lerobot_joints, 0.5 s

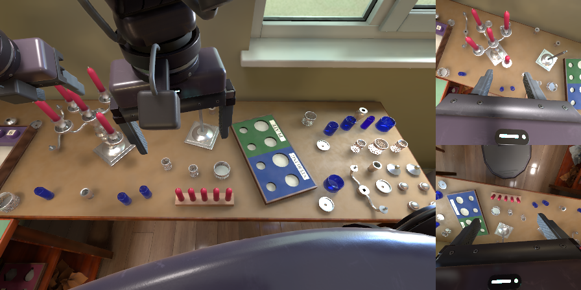R joints 161 18 -111 120 -52 59 -160, 305 -8 1197, 0 0 -100, 0 100 0, 110. L joints 156 49 -124 126 -71 15 -18, 469 200 1187, 51 -1 -86, -2 -100 0, 58. Torso joints 741. Base. Camera 120 -15 1440, 54 -13 -83, -23 -97 0
{"right_j1.pos": 161.4, "right_j2.pos": 17.6, "right_j3.pos": -111.1, "right_j4.pos": 119.6, "right_j5.pos": -52.2, "right_j6.pos": 59.4, "right_j7.pos": -159.9, "right_grip.pos": 100, "left_j1.pos": 156.3, "left_j2.pos": 48.9, "left_j3.pos": -124.4, "left_j4.pos": 126.3, "left_j5.pos": -71.3, "left_j6.pos": 14.9, "left_j7.pos": -18.1, "left_grip.pos": 53, "t1.pos": 741.5, "forward.pos": 0.0, "left.pos": 0.0, "turn_left.pos": 0.0}

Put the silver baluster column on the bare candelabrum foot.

{"right_j1.pos": 161.5, "right_j2.pos": 17.9, "right_j3.pos": -111.0, "right_j4.pos": 119.9, "right_j5.pos": -52.2, "right_j6.pos": 59.4, "right_j7.pos": -159.8, "right_grip.pos": 100, "left_j1.pos": 156.4, "left_j2.pos": 48.8, "left_j3.pos": -124.2, "left_j4.pos": 126.4, "left_j5.pos": -71.4, "left_j6.pos": 14.9, "left_j7.pos": -17.8, "left_grip.pos": 53, "t1.pos": 741.5, "forward.pos": 77.3, "left.pos": -19.2, "turn_left.pos": -9.7}
